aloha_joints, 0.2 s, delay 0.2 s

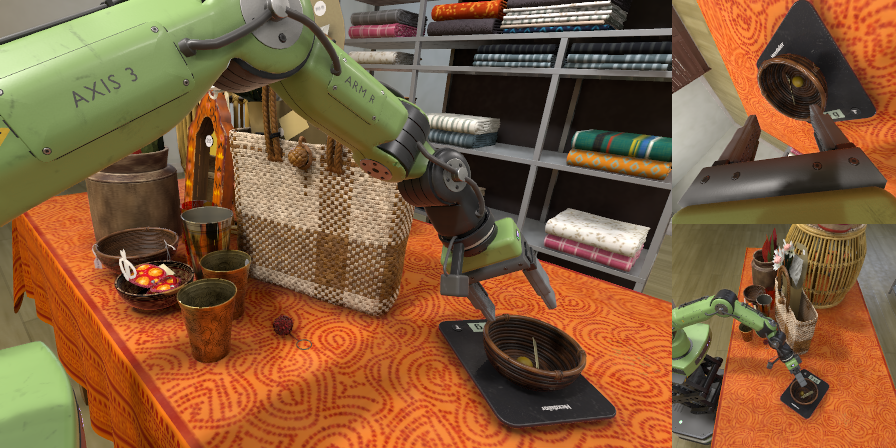R joints -14 56 -14 76 12 15 -31, 648 -26 132, 57 -30 -76, -37 73 -57, 70. Torso joints 174. Camera 180 -266 405, 52 78 -35, 84 -54 6
[-0.242, 0.983, -0.243, 1.324, 0.210, 0.258, -0.538, 0.75, 0.174]

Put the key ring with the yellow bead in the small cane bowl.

[-0.271, 0.884, -0.244, 1.475, 0.226, 0.213, -0.530, 0.75, 0.174]
